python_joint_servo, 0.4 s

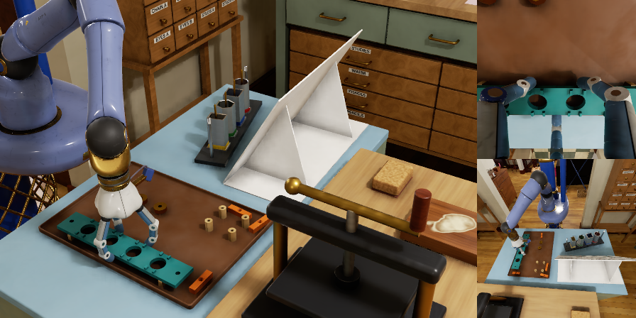R joints -11 51 -45 96 44 53 -21, 528 -166 829, 0 0 -100, 87 -50 0, 75, tips 0 -45 147, 39 22 146, -40 24 147. Torso joints 504. Base. Camera 1264 -802 1660, -48 68 -56, 83 56 -3
arm.servo_j([-0.199, 0.890, -0.786, 1.670, 0.766, 0.918, -0.369])
arm.gripper.move(0.075)
arm.move_thumb(0.000, -0.045, 0.147)
arm.move_index(0.039, 0.022, 0.146)
arm.move_middle(-0.040, 0.024, 0.147)
torso.move(0.504)
base.move(0.000, 0.000, 0.000)

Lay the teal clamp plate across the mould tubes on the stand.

arm.gripper.move(0.041)
arm.move_thumb(0.000, -0.029, 0.143)
arm.move_index(0.019, 0.011, 0.141)
arm.move_middle(-0.021, 0.012, 0.142)
